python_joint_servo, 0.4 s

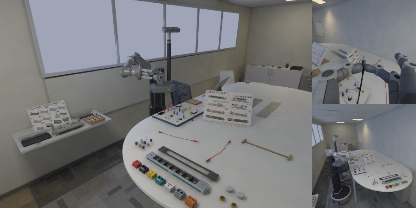R joints 77 47 57 81 18 102 -55, 626 -164 462, 38 92 -3, 92 -37 10, 4, tips 0 -16 159, 30 94 176, 0 11 161, -30 94 176. Torso joints 973. Base. Camera 2302 -458 798, -92 17 -35, 19 98 -2
arm.servo_j([1.340, 0.823, 0.990, 1.418, 0.323, 1.776, -0.953])
arm.gripper.move(0.004)
arm.move_thumb(0.000, -0.016, 0.159)
arm.move_index(0.030, 0.094, 0.176)
arm.move_middle(0.000, 0.011, 0.161)
arm.move_ring(-0.030, 0.094, 0.176)
torso.move(0.973)
base.move(0.000, 0.000, 0.000)

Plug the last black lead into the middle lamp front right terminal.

arm.servo_j([1.325, 0.792, 0.975, 1.395, 0.286, 1.742, -0.956])
arm.gripper.move(0.000)
arm.move_thumb(0.000, 0.000, 0.148)
arm.move_index(0.030, 0.095, 0.176)
arm.move_middle(0.000, -0.014, 0.143)
